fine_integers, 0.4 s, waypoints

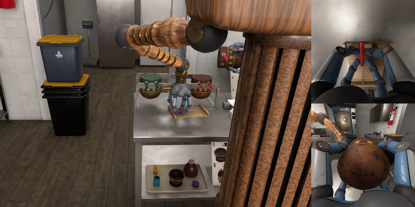R 745 -104 338, 21 98 -1, 69 -15 -71, 125, tips 0 -70 179, 71 2 179, -1 75 179, -72 1 179. L 669 202 29, 0 0 -100, 60 80 -1, 35, tips 0 27 179, 27 0 179, 0 -27 179, -27 0 179. Base. Camera -732 461 697, 91 -8 -41, -7 -100 3
74499,-10415,33764,-15638,-4645,-7768,12524,0,-6997,17852,7085,177,17898,-55,7487,17893,-7233,146,17875,66946,20150,2893,-9892,-29799,85,3452,0,2706,17854,2725,-24,17913,37,-2706,17852,-2734,45,17912,0,0,0

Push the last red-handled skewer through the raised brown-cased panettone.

74449,-10432,33882,-15612,-4638,-7773,11034,-100,-6548,17846,6207,345,17813,120,6195,17764,-6037,30,17775,67375,20204,2808,-10227,-29715,80,3349,0,2650,17854,2730,-35,17917,68,-2613,17852,-2726,44,17916,28,62,0
